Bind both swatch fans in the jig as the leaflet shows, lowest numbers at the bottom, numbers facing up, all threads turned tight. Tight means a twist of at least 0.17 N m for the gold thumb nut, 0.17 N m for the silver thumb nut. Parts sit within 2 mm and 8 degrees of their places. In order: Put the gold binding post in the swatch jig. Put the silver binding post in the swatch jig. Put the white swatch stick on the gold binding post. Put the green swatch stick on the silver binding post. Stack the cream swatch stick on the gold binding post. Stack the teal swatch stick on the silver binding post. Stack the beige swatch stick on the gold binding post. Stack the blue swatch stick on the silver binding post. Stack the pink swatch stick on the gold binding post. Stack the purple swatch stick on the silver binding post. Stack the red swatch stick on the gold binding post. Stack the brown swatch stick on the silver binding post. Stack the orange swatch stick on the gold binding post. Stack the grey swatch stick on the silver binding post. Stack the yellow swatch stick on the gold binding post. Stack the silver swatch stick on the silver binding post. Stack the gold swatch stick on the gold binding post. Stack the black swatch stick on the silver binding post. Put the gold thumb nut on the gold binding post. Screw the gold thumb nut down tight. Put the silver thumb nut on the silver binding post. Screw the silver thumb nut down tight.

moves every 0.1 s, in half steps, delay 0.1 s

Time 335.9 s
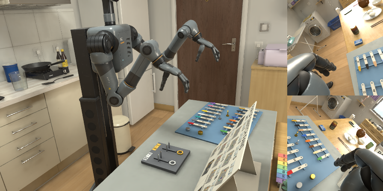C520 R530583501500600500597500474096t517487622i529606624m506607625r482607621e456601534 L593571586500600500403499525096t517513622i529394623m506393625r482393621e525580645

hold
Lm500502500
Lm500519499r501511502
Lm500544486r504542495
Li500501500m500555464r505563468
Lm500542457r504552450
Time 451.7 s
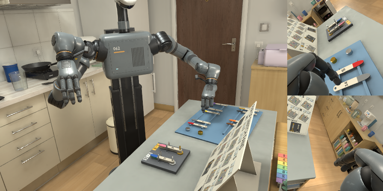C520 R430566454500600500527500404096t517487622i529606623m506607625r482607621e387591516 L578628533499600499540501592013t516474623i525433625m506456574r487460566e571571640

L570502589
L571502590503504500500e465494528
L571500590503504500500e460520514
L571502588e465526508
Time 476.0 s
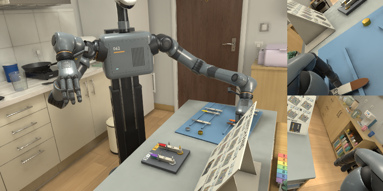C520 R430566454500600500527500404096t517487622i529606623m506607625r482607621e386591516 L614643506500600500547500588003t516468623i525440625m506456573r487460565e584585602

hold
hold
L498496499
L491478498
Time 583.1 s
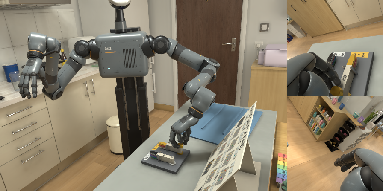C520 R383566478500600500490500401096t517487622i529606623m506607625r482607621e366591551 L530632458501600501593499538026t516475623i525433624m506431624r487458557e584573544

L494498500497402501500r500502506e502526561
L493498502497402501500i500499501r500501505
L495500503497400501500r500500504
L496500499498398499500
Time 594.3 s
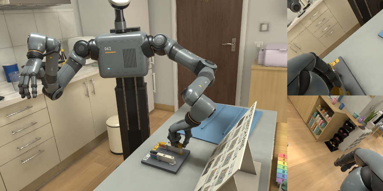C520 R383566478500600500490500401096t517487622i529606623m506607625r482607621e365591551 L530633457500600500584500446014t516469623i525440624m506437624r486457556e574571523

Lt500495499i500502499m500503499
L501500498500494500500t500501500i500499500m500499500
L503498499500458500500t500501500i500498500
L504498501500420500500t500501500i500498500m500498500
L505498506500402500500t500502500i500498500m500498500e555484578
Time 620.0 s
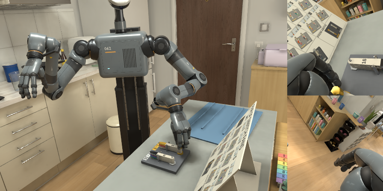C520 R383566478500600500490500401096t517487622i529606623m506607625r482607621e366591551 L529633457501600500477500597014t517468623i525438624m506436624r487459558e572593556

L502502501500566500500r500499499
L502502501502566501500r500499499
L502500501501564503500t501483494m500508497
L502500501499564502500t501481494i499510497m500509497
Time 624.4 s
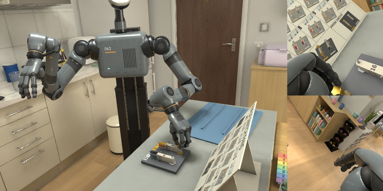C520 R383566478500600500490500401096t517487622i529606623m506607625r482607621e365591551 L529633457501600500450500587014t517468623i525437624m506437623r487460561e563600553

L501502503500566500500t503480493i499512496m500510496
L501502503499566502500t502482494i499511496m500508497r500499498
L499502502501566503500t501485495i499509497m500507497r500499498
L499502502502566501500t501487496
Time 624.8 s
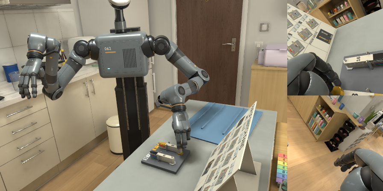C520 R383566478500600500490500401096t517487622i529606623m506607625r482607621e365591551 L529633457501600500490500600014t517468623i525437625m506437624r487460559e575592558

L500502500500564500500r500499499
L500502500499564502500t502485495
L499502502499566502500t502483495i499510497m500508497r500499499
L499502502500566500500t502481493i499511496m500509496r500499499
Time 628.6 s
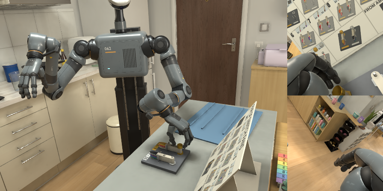C520 R383566478500600500490500401096t517487622i529606623m506607625r482607621e365591551 L529632457500600500409500541030t517477623i526430624m506429624r487460567e547606544

L501502498
Lt500497500i500504500m500504500
Lt500497500i500504500m500504500
L500502500i500504500m500504500
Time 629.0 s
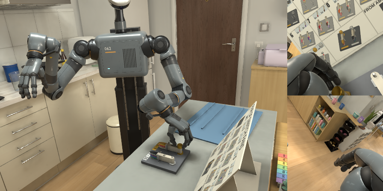C520 R383566478500600500490500401096t517487622i529606623m506607625r482607621e365591551 L529632456500600500409500541024t517474623i525434624m506433624r487460567e547606544

Lt500497500i500504500m500504500
Li500499500m500499500
Lt500500501i500499500
Lt501489497i499507498m500506498r500500499
Lt502475491i499515495m500513495r500500497
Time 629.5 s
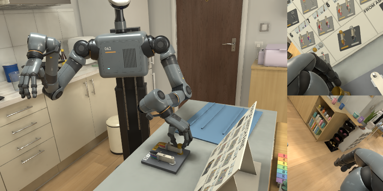C520 R383566478500600500490500401096t517487622i529606623m506607625r482607621e365591551 L529633456500600500409500541020t517472623i525436625m506435624r487460567e547606544

Lt504465484i498520492m500518492
Lt504467485r500500497
Lt504467485m500518492r500500497
L500500500498502499500r500500497
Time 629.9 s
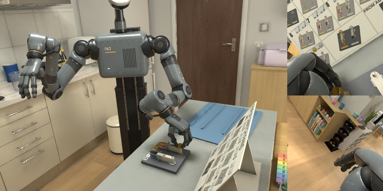C520 R383566478500600500490500401096t517487622i529606623m506607625r482607621e365591551 L529633456500600500409500541013t517468622i525439624m506437624r487460564e547606544

L500500500498514499500r500500497
L501500503500530500500r500500497
L501500503500538500500
L501500503500538500500r500499498
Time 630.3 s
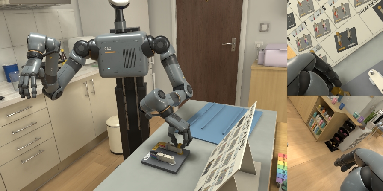C520 R383566478500600500490500401096t517487622i529606623m506607625r482607621e365591551 L529633456501600500412501547013t517468623i525439624m506437624r487460560e550605546

L499500502500538500500
L499500502500538500500e541484521
L502500501499538502500i499518494m500519491r500499499
L502500501501536503500
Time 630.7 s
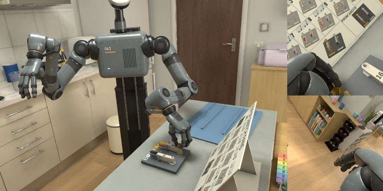C520 R383566478500600500490500401096t517487622i529606623m506607625r482607621e365591551 L529633456501600500429501570013t517468623i525439624m506437624r487459558e558603551

L499500502500524500500
L500500500500508500500
hold
hold
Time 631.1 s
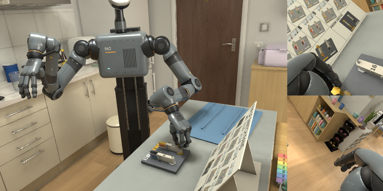C520 R383566478500600500490500401096t517487622i529606623m506607625r482607621e365591551 L529633457500600500445500584013t517468623i525440625m506437624r487458557e562601553

hold
hold
L501502503
hold
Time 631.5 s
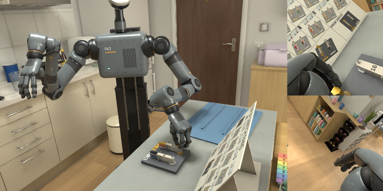C520 R383566478500600500490500401096t517487622i529606623m506607625r482607621e365591551 L529633456500600500445500584013t517468623i525440625m506437624r487458557e562601553

hold
hold
hold
L501502503500516500500
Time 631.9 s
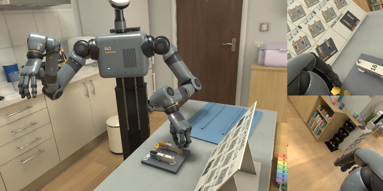C520 R383566478500600500490500401096t517487622i529606623m506607625r482607621e365591551 L529633457500600500445500583013t517468623i525440625m506437624r487458557e562601553

L501502503500532500500
L501500503500538500500
L502502501500538500500
L502502501500540500500
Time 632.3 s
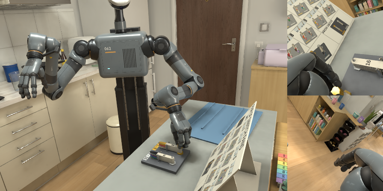C520 R383566478500600500490500401096t517487622i529606623m506607625r482607621e365591551 L529633457500600500464500593013t518468623i525440625m506437624r487458557e567598556

L501500503500538500500
L501500503500524500500
L500502500
hold
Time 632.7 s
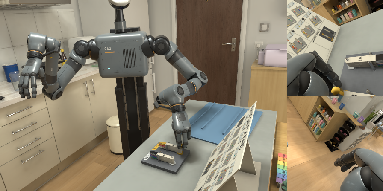C520 R383566478500600500490500401096t517487622i529606623m506607625r482607621e365591551 L529633457501600500485500599013t518468623i525440625m506437624r487458557e572594558

hold
L502500501500514500500
L502500501502528501500e527474502
L502500501502532501500
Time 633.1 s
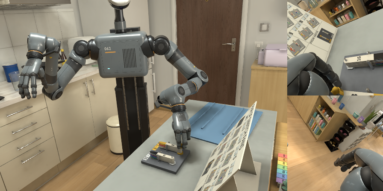C520 R383566478500600500490500401096t517487622i529606623m506607625r482607621e365591551 L529633457501600500489501599013t518468623i525440625m506437624r487458557e573593559

L502500501499530502500
L501500503499520502500t502468485i499517493r500499499
L501500503500508500500
L500502500
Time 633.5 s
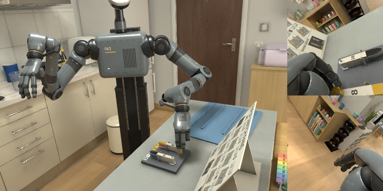C520 R383566478500600500490500401096t517487622i529606623m506607625r482607621e365591551 L529633457500600500509500600013t518468623i525440625m506438624r486458557e578588559

hold
hold
L498500499500486500500t500475490i499513495m500514494
L496500499500474500500t500491497i500505498m500505498
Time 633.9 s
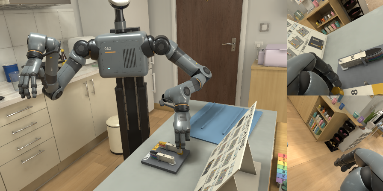C520 R383566478500600500490500401096t517487622i529606623m506607625r482607621e365591551 L529633457500600500509500600013t518468623i525440624m506437624r486457556e578588559

L496502499500476500500t501500500i500499500m500499500
L498500499500484500500t501501500i500498500
Lt501501500i500498500m500499500
L501498503t501502500i500498500m500498500
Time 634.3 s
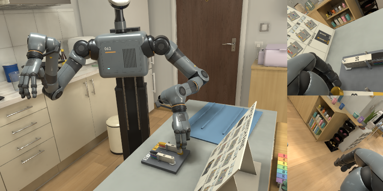C520 R383566478500600500490500401096t517487622i529606623m506607625r482607621e365591551 L529633457500600500493500600017t518471623i525438625m506435624r486457556e574592558

Lt500505500i501493500m500495500r500501502
L501498503t500510500i501487500m500488500r500501505
L502498501t499509500i501489500m500490500r500501505
Li501494500m500495500r500501505
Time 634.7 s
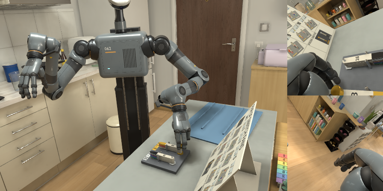C520 R383566478500600500490500401096t517487622i529606623m506607625r482607621e365591551 L529633457500600500493500600033t518478623i526428625m506427624r487458559e574592559

Li500499500r500501505
Lm500501500r500501505
Lt499496501i500503500m500502500
L500500500i500505500m500505500
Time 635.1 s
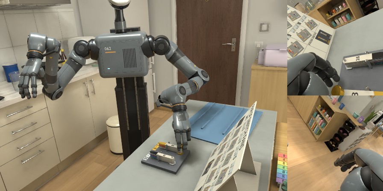C520 R383566478500600500490500401096t517487622i529606623m506607625r482607621e365591551 L529633457500600500493500600040t517481623i526425625m506425624r487459565e575592559

L500502500i500505500
Lt500495500i500505500m500505500
L500502500t500495500i500505500m500505500
Lt500495500i500505500
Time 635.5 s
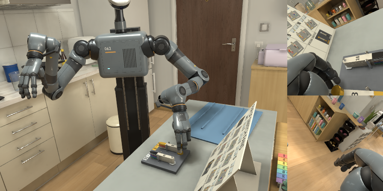C520 R383566478500600500490500401096t517487622i529606623m506607625r482607621e365591551 L529633457500600500493500600028t517476624i526431625m506430624r487459566e574592559

Lt500495500i500505500m500505500
L500500500t500495500i500505500m500505500
Lt500495500i499505500m500505500
L500502500t500499500i500501500m500501500
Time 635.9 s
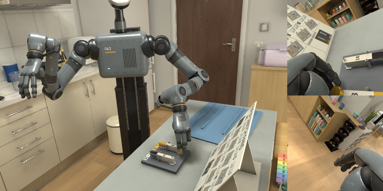C520 R383566478500600500490500401096t517487622i529606623m506607625r482607621e365591551 L529633457500600500493500600019t517471624i525436625m506435625r487459566e574592559

Lt502485495i499507497m500506497r500500499
Lt503471488i499513495m500512494r500500497
Lt505463482i499518493m500517492
Lr500500497
Li498519493m500518492r500500497
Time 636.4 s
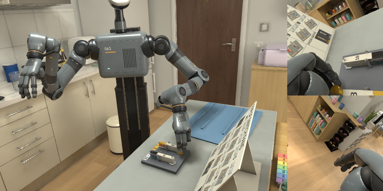C520 R383566478500600500490500401096t517487622i529606623m506607625r482607621e365591551 L529633457500600500493500600013t517467623i525438624m506436624r487459564e574592559

Lt504467484
Lr500500497
hold
Lr500499497
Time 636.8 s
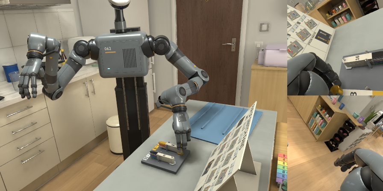C520 R383566478500600500490500401096t517487622i529606623m506607625r482607621e365591551 L529633457500600500493501600012t516466623i525438625m506436624r487459561e574592559

hold
L499498502
Lt505467484m500519491r500499498
hold
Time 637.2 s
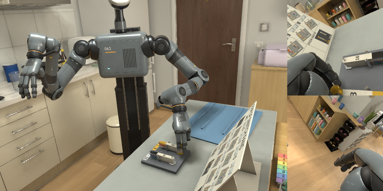C520 R383566477500600500490500401096t517487622i529606623m506607625r482607621e365591551 L529633457500600500493500600012t516466623i525438625m506436624r487458558e574592559

hold
L499498502500514500500
L499498502500530500500
L501498503502536501500
L501498503502534501500
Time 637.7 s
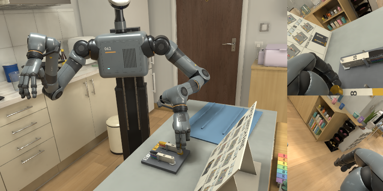C520 R383566477500600500490500401096t517487622i529606623m506607625r482607621e365591551 L529633457500600499503501600012t517466623i525438625m506436624r486458556e577590559

L501498503500522500500
hold
hold
L499500502502488501500t503475490i499515495m500514494
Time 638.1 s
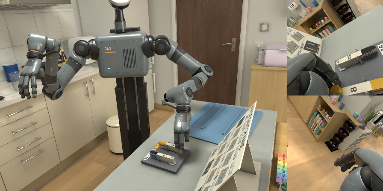C520 R383566477500600500490500401096t517487622i529606623m506607625r482607621e365591551 L529633457500600499519501598012t517466623i525438625m506436624r486458556e580586559

L499500504502474501500t501491497i500505498m500505498
L497500503500474500500t500501500i500499500m500499500
L497500503500482500500t500501500i500499500
L499498502t500501500i500498500m500498500
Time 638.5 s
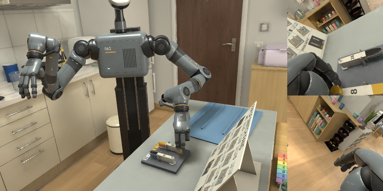C520 R383566477500600500490500401096t517487622i529606623m506607625r482607621e365591551 L529633457500600499506501600015t517468623i525437625m506435624r486458556e577589560

L501496503t501501500i500498500m500498500
L502494501t501506500i501495500m500495500r500501502
L499494497t500513500i501489500m500489500r500501505
L499496497t500511500i501490500m500491500r500501505
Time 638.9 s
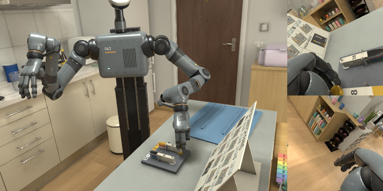C520 R383566478500600500490500401096t517487622i529606623m506607625r482607621e365591551 L529633458500600500503500600021t517470623i525433625m506432625r487458557e577590560

Li501495500m500496500r500501506
Lt500502500m500501500r500501505
Lr500501504
Lr500500503
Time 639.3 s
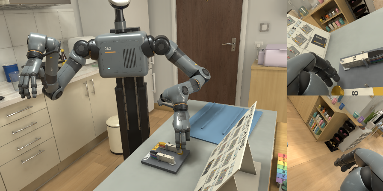C520 R383566478500600500490500401096t517487622i529606623m506607625r482607621e365591551 L529632457500600500503500600040t517481623i526424625m506424625r487459563e577590559

hold
L500502500t500495500i499506500m500505500r500500501
L501504498
L501504498i499506500m500505500
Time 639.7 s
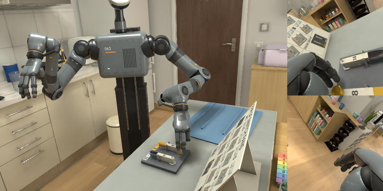C520 R383566478500600500490500401096t517487622i529606623m506607625r482607621e365591551 L529632457500600500503500600035t517479623i526428625m506428625r487460567e577590559

Lt500497500i499506500m500505500e503496497
L500502500t500497500i499506500m500505500
Lt500497500i499506500m500505500
Lt500496500i499506500m500505500
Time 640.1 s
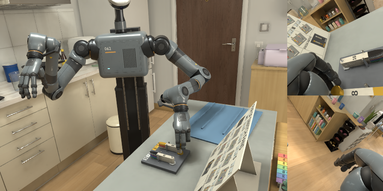C520 R383566478500600500490500401096t517487622i529606623m506607625r482607621e365591551 L529633457500600500503500600025t517476623i525434625m506433625r487460567e577589559

Lt500496500i499507500m500505500
Lt500496500i500501499m500500499
Lt500496500i500500499m500499499
L501502503t501488497i499510497m500507497r500500499
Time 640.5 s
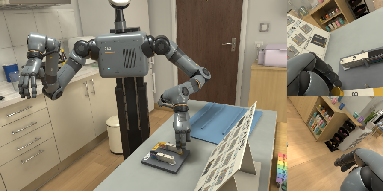C520 R383566477500600500490500401096t517487622i529606623m506607625r482607621e365591551 L529633457500600500503500600018t517472624i525438625m506436625r487460567e577589559

Lt502475491i499518495m500515495r500500497
L500502500t504465484i498523491m500520491
Lr500500497
Lt504465484i498522491m500519491r500500497
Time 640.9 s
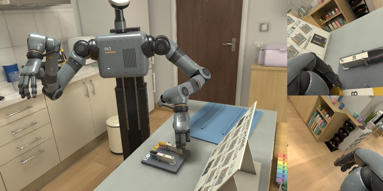C520 R383566478500600500490500401096t517487622i529606623m506607625r482607621e365591551 L529633457500600500503500600013t517469623i525441625m506438624r487460564e577589559

Lr500500497
Lr500500497
L501500503500508500500
L501500503500522500500t505466484m500520491r500500497
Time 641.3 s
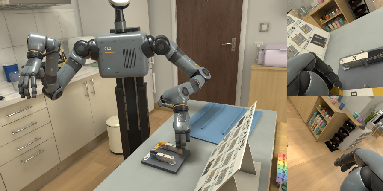C520 R383566478500600500490500401096t517487622i529606623m506607625r482607621e365591551 L529633457500600499503501600013t516469623i525441625m506438624r487460560e577589559

L501500503502534501500
L503500503503538499500
L503500503500528500500i498522490r500499499
L501500503500514500500
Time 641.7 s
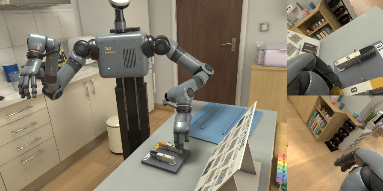C520 R383566477500600500490500401096t517487622i529606623m506607625r482607621e365591551 L529633457500600500526500597012t518469623i525441625m506438625r487460558e581584558

hold
Lr500499499
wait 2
L501500503500514500500
L501500503500528500500
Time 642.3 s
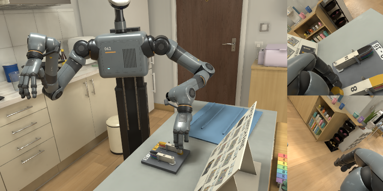C520 R383566477500600500490500401096t517487622i529606623m506607625r482607621e365591551 L529633457500600499529501596012t518469623i525441625m506439625r487458557e582583558

L503500503503534499500
L503500503503532499500
L501500503500520500500
hold
